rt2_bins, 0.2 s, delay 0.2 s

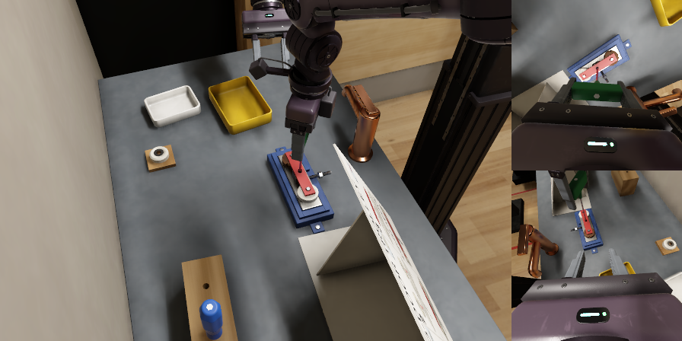R 406 -25 168, 12 74 -66, 99 -16 0, 45. L 397 168 157, 0 0 -100, -56 -83 -1, 76. Base. Camera 612 704 774, -14 -61 -78, -97 24 -2

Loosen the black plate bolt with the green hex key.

0 128 128 128 128 128 128 152 128 128 126 127 127 126 102 128 128 128
